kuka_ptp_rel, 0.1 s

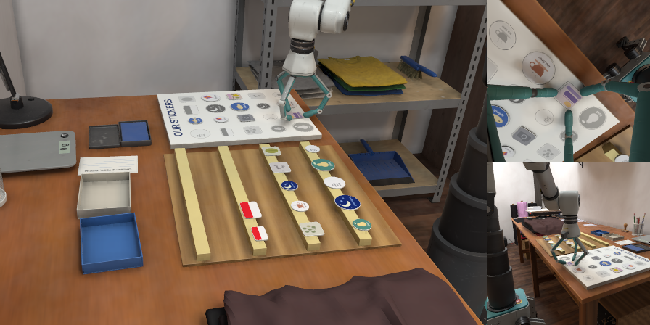R joints 34 85 -83 129 50 -57 -48, 302 -404 -4, 0 0 -100, -24 97 0, 45, tips 0 -29 167, 25 15 168, -25 14 167. Torso joints 412. Base. Camera 820 834 636, -26 -83 -50, -96 27 6

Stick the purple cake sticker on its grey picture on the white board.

PTP_REL {A1 0.01, A2 0.01, A3 0.00, A4 -0.03, A5 0.05, A6 0.03, A7 -0.05}
GRIP(48.9)
